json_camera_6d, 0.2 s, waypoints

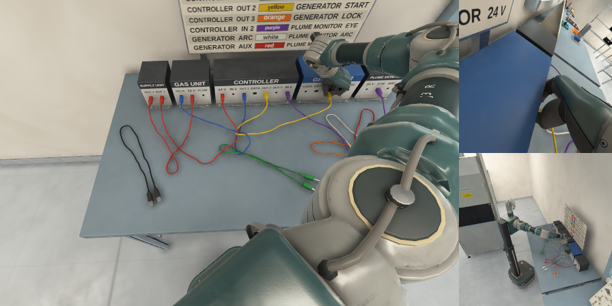R 373 -230 795, 5 40 91, 100 -6 -2, 6, tips 9 36 124, 24 54 125, 8 59 126, -10 43 56, -22 42 51. Base. Head -37 60. Camera 1440, 0 -49 -87
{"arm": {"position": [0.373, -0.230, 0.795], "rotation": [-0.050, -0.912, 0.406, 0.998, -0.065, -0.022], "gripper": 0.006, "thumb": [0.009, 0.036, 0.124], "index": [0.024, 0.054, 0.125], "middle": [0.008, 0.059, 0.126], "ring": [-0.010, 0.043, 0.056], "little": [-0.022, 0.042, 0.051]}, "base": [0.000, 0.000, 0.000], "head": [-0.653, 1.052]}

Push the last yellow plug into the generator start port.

{"arm": {"position": [0.373, -0.230, 0.795], "rotation": [-0.050, -0.912, 0.407, 0.998, -0.065, -0.022], "gripper": 0.000, "thumb": [0.010, 0.055, 0.117], "index": [0.022, 0.047, 0.122], "middle": [0.006, 0.048, 0.121], "ring": [-0.010, 0.043, 0.056], "little": [-0.021, 0.042, 0.051]}, "base": [0.000, 0.000, 0.000], "head": [-0.652, 1.051]}
